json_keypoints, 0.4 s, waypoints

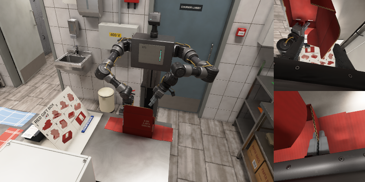R 558 -115 917, 56 0 -83, 1 -100 0, 2. L 565 80 1191, 20 -49 -85, 97 0 23, 70. Base. Camera 1516 159 1930, -81 -16 -57, -21 98 4
{"right": {"points": [490.2, -115.9, 1015.8, 557.7, -104.3, 916.7, 557.9, -126.3, 916.7]}, "left": {"points": [540.8, 138.6, 1293.0, 608.4, 80.2, 1201.3, 521.2, 80.6, 1180.5]}, "base": [0.0, 0.0, 0.000]}

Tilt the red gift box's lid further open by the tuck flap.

{"right": {"points": [491.2, -116.1, 1013.8, 558.2, -105.4, 914.3, 558.4, -125.4, 914.3]}, "left": {"points": [577.3, 129.7, 1293.2, 648.1, 73.5, 1202.5, 561.6, 73.7, 1179.1]}, "base": [0.1, 0.0, 0.000]}
